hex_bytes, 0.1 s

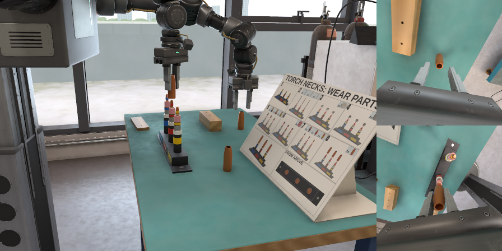R -51 187 980, 0 100 0, -63 0 -77, 25. L 222 315 1225, 0 100 0, 96 0 28, 46. Base. Camera 414, 0 31 95, 100 -1 0

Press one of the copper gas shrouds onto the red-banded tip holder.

8017FE830800800800E0980080080080080080095A800800800
